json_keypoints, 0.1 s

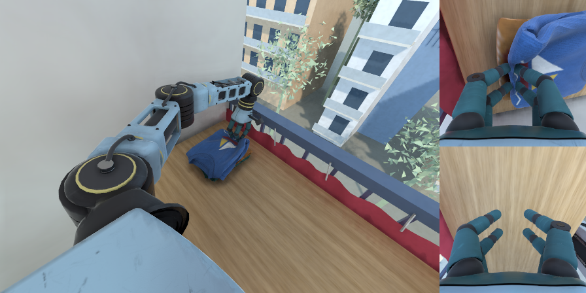R 355 -258 147, 0 0 -100, -100 -9 0, 35, tips 18 -26 131, 19 26 131, -19 26 131, -19 -26 131. L 514 438 69, -24 -1 -97, -97 -3 24, 0, tips 17 6 131, 19 -10 131, -19 -7 130, -19 9 132. Base. Head 50 46. Camera 105 62 580, 44 53 -72, 77 -64 0
{"right": {"points": [355.9, -257.8, 267.1, 382.8, -255.3, 147.0, 327.8, -260.1, 147.2], "thumb": [18.4, -25.7, 131.1], "index": [18.6, 25.7, 131.0], "middle": [-18.6, 25.9, 130.9], "ring": [-18.6, -25.9, 130.8]}, "left": {"points": [542.9, 439.2, 185.6, 503.9, 437.7, 71.7, 523.3, 438.4, 66.8], "thumb": [17.3, 6.3, 131.4], "index": [18.6, -9.6, 130.6], "middle": [-18.6, -7.4, 129.8], "ring": [-18.6, 9.1, 132.0]}, "base": [0.0, 0.0, 0.000], "head": [0.873, 0.803]}

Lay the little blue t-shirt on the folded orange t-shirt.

{"right": {"points": [355.8, -257.8, 267.1, 383.0, -255.3, 147.0, 327.6, -260.1, 147.3], "thumb": [18.4, -26.4, 131.1], "index": [18.6, 25.8, 130.8], "middle": [-18.6, 26.7, 131.0], "ring": [-18.6, -25.7, 130.8]}, "left": {"points": [544.4, 434.6, 186.6, 504.0, 434.0, 73.2, 523.3, 434.1, 68.1], "thumb": [18.2, -20.8, 114.4], "index": [18.6, 26.8, 104.4], "middle": [-18.6, 26.0, 105.0], "ring": [-18.6, -29.6, 103.1]}, "base": [-0.1, -0.2, 0.000]}
